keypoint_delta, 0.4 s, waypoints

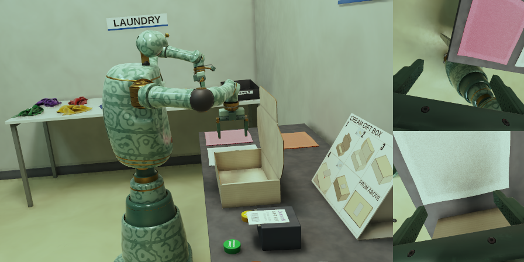R 125 508 1677, -1 100 -1, 100 1 1, 110. L 12 408 2240, 12 97 -23, 4 -23 -97, 110. Base. Camera 638, -2 27 96, 100 8 0

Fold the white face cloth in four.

R500500500 L517557496465461463525506443 B500500500
